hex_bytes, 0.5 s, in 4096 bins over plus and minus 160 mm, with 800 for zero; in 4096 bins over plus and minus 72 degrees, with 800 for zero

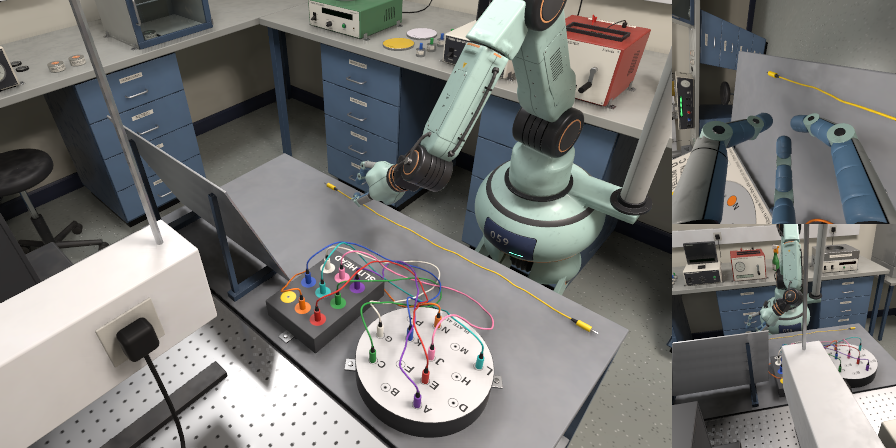R 36 674 954, -46 63 63, 23 77 -60, 22, tips 0 -23 147, 15 9 147, -15 8 146. Base. Camera 766, -3 63 78, 100 4 0

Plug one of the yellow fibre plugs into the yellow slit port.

9056A0C9F8BD76A69FD81800800800800800800800800800800800800
